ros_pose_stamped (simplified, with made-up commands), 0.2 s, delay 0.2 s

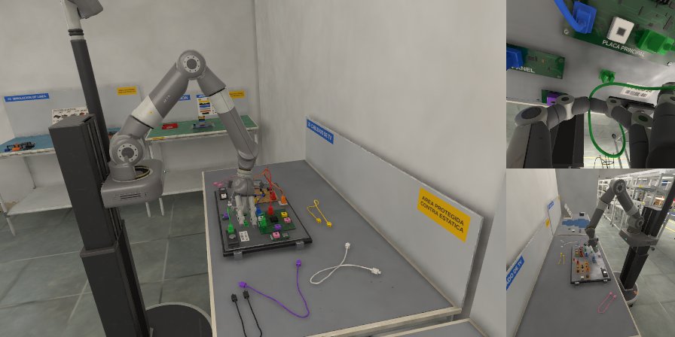R 444 -24 77, -26 -11 -96, 20 -98 6, 0, tips 0 -13 158, 30 116 164, 0 7 160, -30 126 156. Base. Camera 302 -1188 739, 18 92 -36, 98 -21 -6
pose: {position: {x: 0.4440, y: -0.0240, z: 0.0771}, orientation: {x: 0.986, y: 0.093, z: -0.134, w: 0.043}}
gripper: {position: 0.0000}
thumb: {thumb_x: 0.0000, thumb_y: -0.0129, thumb_z: 0.1583}
index: {index_x: 0.0303, index_y: 0.1163, index_z: 0.1642}
middle: {middle_x: 0.0000, middle_y: 0.0067, middle_z: 0.1602}
ring: {ring_x: -0.0303, ring_y: 0.1257, ring_z: 0.1559}
base: {forward: 0.0000, left: 0.0000, turn_left: 0.000}

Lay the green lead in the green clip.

pose: {position: {x: 0.4858, y: -0.0506, z: 0.0747}, orientation: {x: 0.993, y: 0.079, z: -0.082, w: 0.032}}
thumb: {thumb_x: 0.0000, thumb_y: -0.0062, thumb_z: 0.1544}
index: {index_x: 0.0303, index_y: 0.1183, index_z: 0.1630}
middle: {middle_x: 0.0000, middle_y: -0.0033, middle_z: 0.1545}
ring: {ring_x: -0.0303, ring_y: 0.1259, ring_z: 0.1559}
